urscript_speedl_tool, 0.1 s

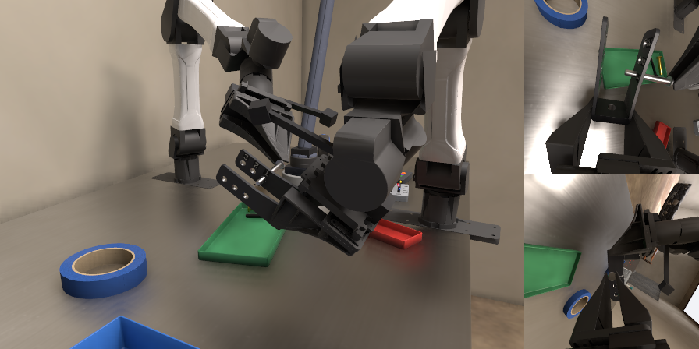R 28 136 584, 0 58 -82, 45 -73 -51, 13. L 28 185 500, -38 78 49, 53 -25 81, 50. Camera 1135, 0 26 96, 100 1 0

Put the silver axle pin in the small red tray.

speedl(in_tool([0.074, -0.016, -0.097, 0.02, 0.01, -0.04]), a=5) # right
rq_move(217) # right
speedl(in_tool([0.000, 0.000, 0.000, 0.00, 0.00, 0.00]), a=5) # left
rq_move(120) # left
